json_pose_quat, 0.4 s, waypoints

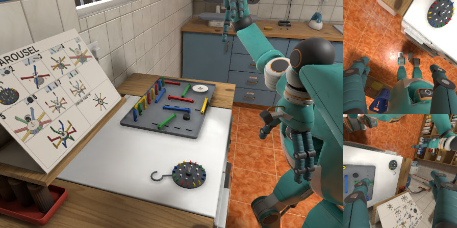R 308 -259 409, 28 61 -74, 16 73 67, 126, tips 0 -75 146, 12 74 147, -12 74 147. L 346 136 206, 0 0 -100, 0 -100 0, 126, tips 0 75 145, 12 -74 147, -12 -74 147. Base. Camera 707 483 589, -22 -82 -54, -97 26 -1
{"right": {"position": [0.308, -0.259, 0.409], "rotation": [0.106, 0.124, 0.924, 0.346], "gripper": 0.126, "thumb": [0.000, -0.075, 0.146], "index": [0.012, 0.074, 0.147], "middle": [-0.012, 0.074, 0.147]}, "left": {"position": [0.346, 0.136, 0.206], "rotation": [0.000, 1.000, 0.000, 0.000], "gripper": 0.126, "thumb": [0.000, 0.075, 0.145], "index": [0.012, -0.074, 0.147], "middle": [-0.012, -0.074, 0.147]}, "base": [0.000, 0.000, 0.000]}

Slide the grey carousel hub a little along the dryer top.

{"right": {"position": [0.317, -0.239, 0.427], "rotation": [0.076, 0.085, 0.911, 0.395]}}
